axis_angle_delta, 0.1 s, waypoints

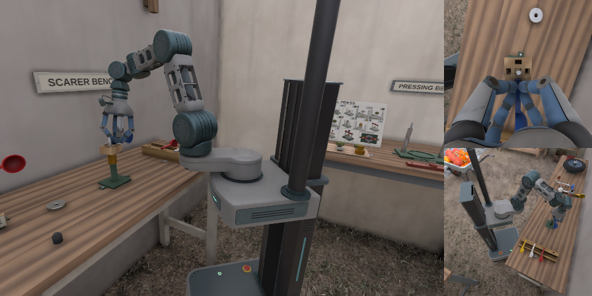R 511 -233 173, 13 21 -97, 36 -92 -15, 13, tips 0 -14 155, 14 0 155, 0 18 157, -17 0 157. Base. Camera 311 680 444, -24 -91 -33, -97 24 4

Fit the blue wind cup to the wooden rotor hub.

position: 0.0 -0.1 -1.2; rotation: -0.18 0.97 -0.14 0.7; gripper: 0.0; thumb: 0.0 1.2 -0.6; index: -1.8 0.0 -1.0; middle: 0.0 -2.1 -1.1; ring: 2.1 0.0 -1.2
base: 0.0 0.0 0.0
